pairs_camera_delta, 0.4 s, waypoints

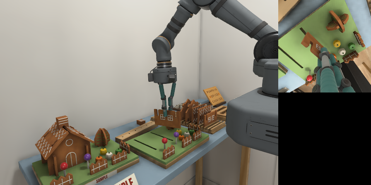R 123 90 824, 8 99 15, 62 -16 77, 13. Base. Camera 381, -4 -98 -19

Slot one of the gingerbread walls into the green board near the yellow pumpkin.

position x=-25 y=+34 z=-4 rotation rx=+0.6 ry=+7.9 rz=+1.7 grip=-5
